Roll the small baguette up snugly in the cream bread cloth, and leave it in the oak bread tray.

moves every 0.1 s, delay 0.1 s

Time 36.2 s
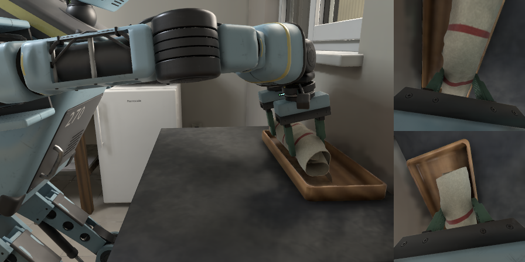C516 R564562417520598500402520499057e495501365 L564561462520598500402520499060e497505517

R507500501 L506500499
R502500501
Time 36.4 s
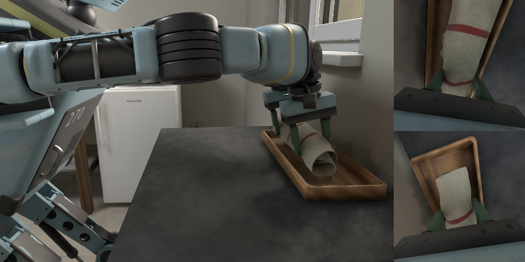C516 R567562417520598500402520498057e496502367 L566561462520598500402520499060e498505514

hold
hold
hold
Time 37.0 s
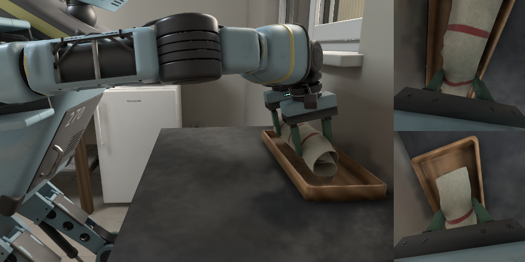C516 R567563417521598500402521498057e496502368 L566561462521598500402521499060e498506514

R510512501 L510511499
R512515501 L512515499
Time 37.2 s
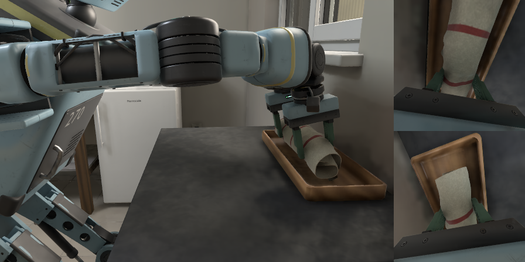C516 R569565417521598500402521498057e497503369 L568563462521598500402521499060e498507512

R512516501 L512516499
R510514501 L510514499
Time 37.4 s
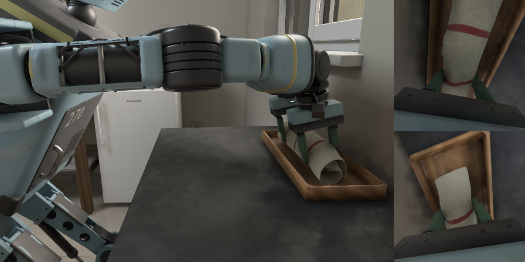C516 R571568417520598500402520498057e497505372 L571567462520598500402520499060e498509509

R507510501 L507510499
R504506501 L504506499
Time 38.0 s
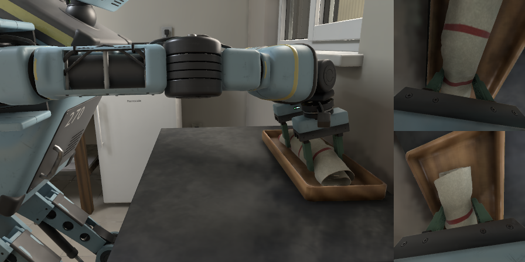C516 R574572417521598500402521499057e498509377 L574571462521598500402521499060e498512505

hold
R499499501501500500519 L500500499500500500517
hold
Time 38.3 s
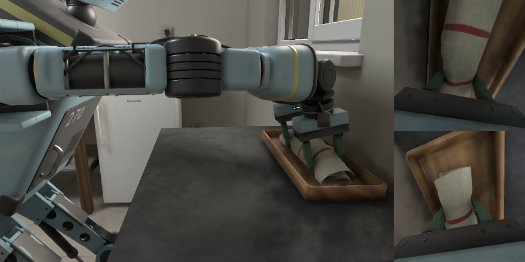C516 R574572417521598500402521499057e498509377 L574571462521598500402521499060e498512505

R500500500
hold
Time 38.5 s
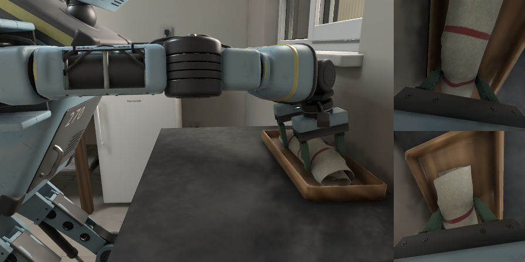C516 R574572417521598500402521499074e498509377 L574570462521598500402521499077e498512504

R500499500 L499499501
R499494500 L498495501
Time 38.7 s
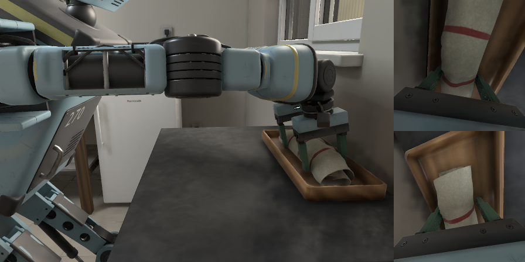C516 R574572417521598500402521499076e498509377 L574571462521598500402521499077e498512504

R497487500 L498488501
R494479500 L495478500
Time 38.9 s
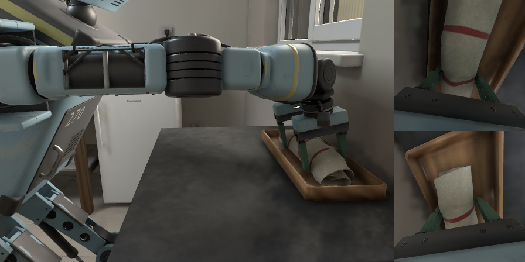C516 R574571417521598500402521499076e498508377 L573570462521598500402521499077e498512505

R490472499500500500503 L491471500500500500503e499480513
R483468500 L483468500
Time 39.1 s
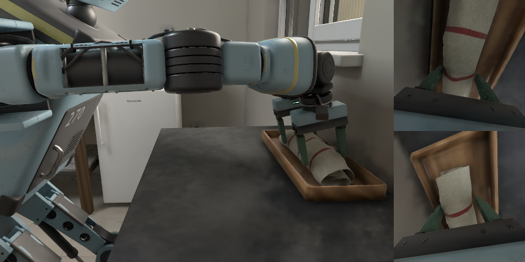C516 R573567417521598500402521499076e497506375 L572565462521598500402521499077e498509507

R474468500500500500505 L474468500500500500505
R464470500 L465470500
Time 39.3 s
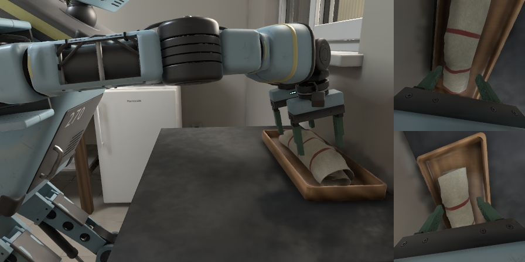C516 R569560417521598500402521499079e497501370 L569558462521598500402521499080e498504511

R458473500499500500504e488476469 L459474501500500501505
R457476500e488477474 L458477501
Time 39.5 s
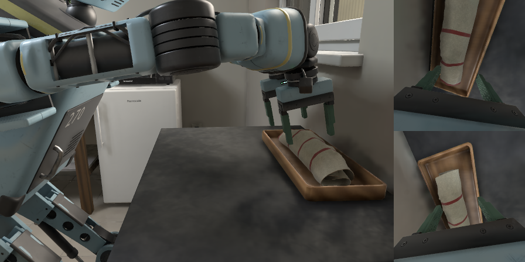C516 R562553417521598501402521499084e495496363 L562551462522598500402522499084e497500518

R461480501500500501500e489482479 L462480501
R472486501 L472485500
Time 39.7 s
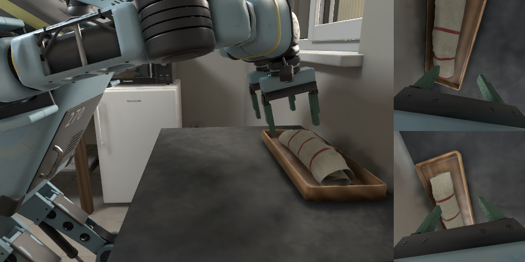C516 R553547417522598500402522499088e492491357 L552546462521598501402521499089e495496524

R483492500 L482491500
R492496500 L492497500
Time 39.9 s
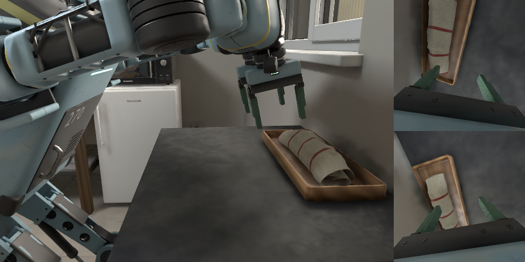C516 R546544417522598500402522499088e490488354 L546542462522598501402522499089e494494527

R498499500500500501503
hold
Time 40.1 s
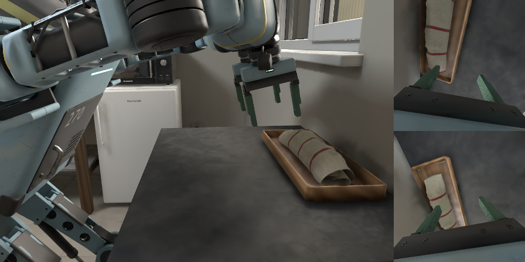C516 R544543417521598500402521499088e490488353 L544541462521598501402521499089e493493528

hold
hold
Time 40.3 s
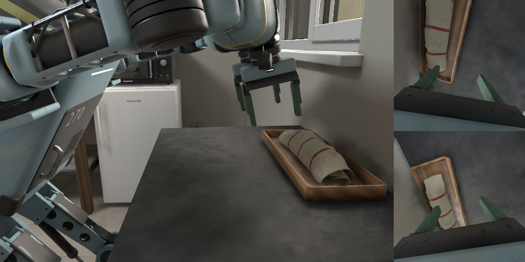C516 R544543417521598500402521499091e490488353 L544541462521598501402521499089e493493528

hold
hold
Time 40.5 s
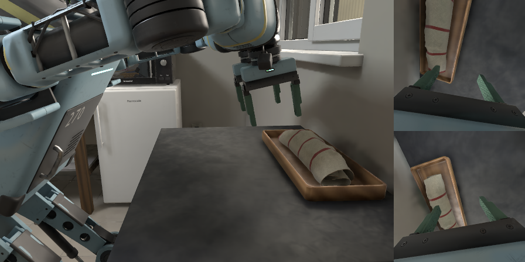C516 R544543417521598500402521499091e490488353 L544541462521598501402521499089e493493528

hold
hold
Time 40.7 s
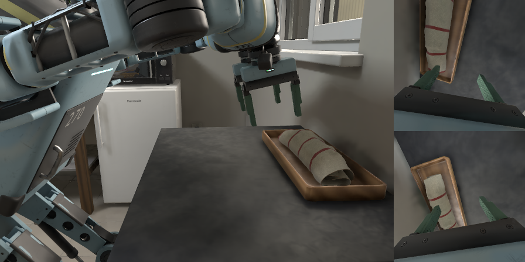C516 R544543417521598500402521499091e490488353 L544541462521598501402521499089e493493528

hold
hold
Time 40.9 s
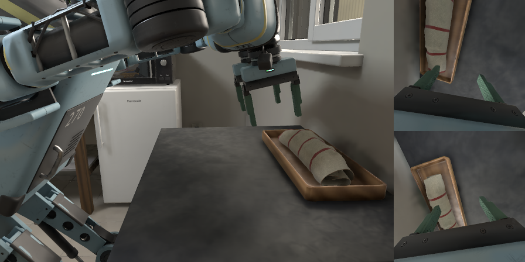C516 R544543417521598500402521499091e490488353 L544541462521598501402521499089e493493528

hold
hold
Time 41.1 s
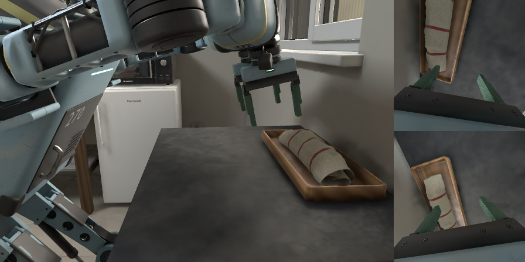C516 R544543417521598500402521499091e490488353 L544541462521598501402521499089e493493528

done
